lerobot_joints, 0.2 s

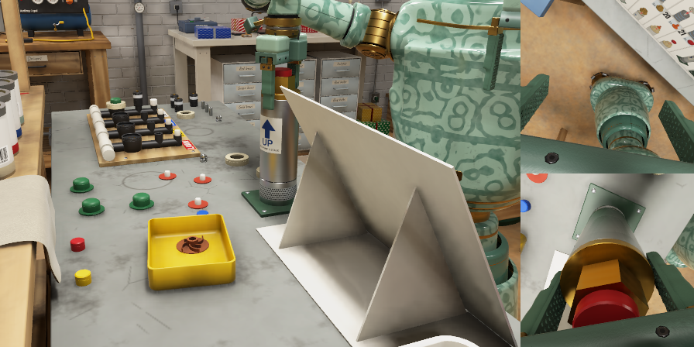R joints 127 45 -102 102 -109 113 -79, 508 -222 218, 0 0 -100, -99 -13 0, 76. L joints 133 39 -97 88 159 -129 96, 526 220 305, 0 0 -100, 0 -100 0, 110. Torso joints 234. Base. Camera 1263 372 430, -71 -61 -36, -65 76 1
{"right_j1.pos": 127.2, "right_j2.pos": 45.1, "right_j3.pos": -101.8, "right_j4.pos": 101.6, "right_j5.pos": -109.0, "right_j6.pos": 112.6, "right_j7.pos": -79.3, "right_grip.pos": 69, "left_j1.pos": 132.6, "left_j2.pos": 39.0, "left_j3.pos": -97.0, "left_j4.pos": 87.7, "left_j5.pos": 159.4, "left_j6.pos": -129.1, "left_j7.pos": 96.4, "left_grip.pos": 100, "t1.pos": 233.7, "forward.pos": 0.0, "left.pos": 0.0, "turn_left.pos": 0.0}

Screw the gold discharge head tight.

{"right_j1.pos": 125.5, "right_j2.pos": 45.2, "right_j3.pos": -99.4, "right_j4.pos": 101.7, "right_j5.pos": -110.9, "right_j6.pos": 114.5, "right_j7.pos": -52.7, "right_grip.pos": 59, "left_j1.pos": 132.6, "left_j2.pos": 39.1, "left_j3.pos": -97.0, "left_j4.pos": 87.7, "left_j5.pos": 159.4, "left_j6.pos": -129.1, "left_j7.pos": 96.3, "left_grip.pos": 100, "t1.pos": 233.8, "forward.pos": 0.0, "left.pos": 0.0, "turn_left.pos": 0.0}
